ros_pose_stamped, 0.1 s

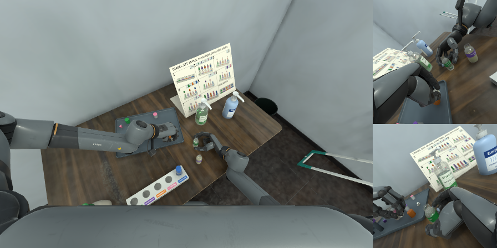R 454 -56 38, 8 91 -40, 100 -9 0, 46, tips 17 15 123, 26 78 125, 6 78 125, -13 40 66. L 456 75 72, 9 -6 -99, -55 83 -10, 3, tips 17 -37 123, 24 -56 124, 6 -58 124, -13 -41 60. Base. Head 0 57. Camera 120 1 727, 55 0 -84, 0 -100 0
right_pose: {position: {x: 0.4536, y: -0.0558, z: 0.0385}, orientation: {x: -0.616, y: -0.566, z: -0.405, w: 0.369}}
right_gripper: {position: 0.0464}
right_thumb: {thumb_x: 0.0169, thumb_y: 0.0151, thumb_z: 0.1233}
right_index: {index_x: 0.0264, index_y: 0.0779, index_z: 0.1246}
right_middle: {middle_x: 0.0056, middle_y: 0.0779, middle_z: 0.1245}
right_ring: {ring_x: -0.0131, ring_y: 0.0401, ring_z: 0.0663}
left_pose: {position: {x: 0.4562, y: 0.0745, z: 0.0722}, orientation: {x: -0.288, y: 0.956, z: -0.042, w: 0.037}}
left_gripper: {position: 0.0032}
left_thumb: {thumb_x: 0.0167, thumb_y: -0.0374, thumb_z: 0.1230}
left_index: {index_x: 0.0243, index_y: -0.0562, index_z: 0.1241}
left_middle: {middle_x: 0.0056, middle_y: -0.0580, middle_z: 0.1245}
left_ring: {ring_x: -0.0133, ring_y: -0.0414, ring_z: 0.0603}
base: {forward: 0.0000, left: 0.0000, turn_left: 0.000}
head: {pan: -0.002, tilt: 0.994}

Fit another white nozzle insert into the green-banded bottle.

right_pose: {position: {x: 0.4535, y: -0.0565, z: 0.0386}, orientation: {x: -0.616, y: -0.566, z: -0.405, w: 0.369}}
right_gripper: {position: 0.0462}
right_thumb: {thumb_x: 0.0170, thumb_y: 0.0146, thumb_z: 0.1237}
right_index: {index_x: 0.0265, index_y: 0.0786, index_z: 0.1246}
right_middle: {middle_x: 0.0056, middle_y: 0.0778, middle_z: 0.1245}
right_ring: {ring_x: -0.0131, ring_y: 0.0401, ring_z: 0.0661}
left_pose: {position: {x: 0.4546, y: 0.0127, z: 0.0946}, orientation: {x: -0.313, y: 0.948, z: -0.039, w: 0.039}}
left_gripper: {position: 0.0000}
left_thumb: {thumb_x: 0.0173, thumb_y: -0.0473, thumb_z: 0.1194}
left_index: {index_x: 0.0244, index_y: -0.0528, index_z: 0.1231}
left_middle: {middle_x: 0.0056, middle_y: -0.0509, middle_z: 0.1209}
left_ring: {ring_x: -0.0133, ring_y: -0.0419, ring_z: 0.0588}
